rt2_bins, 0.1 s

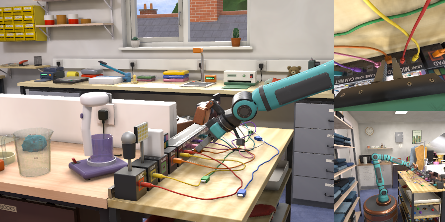R 586 259 51, 66 25 -71, -35 94 0, 16. Base. Camera -344 1385 471, 68 -70 -19, -72 -69 -3

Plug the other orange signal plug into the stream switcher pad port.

0 130 129 129 128 128 128 255 128 128 128
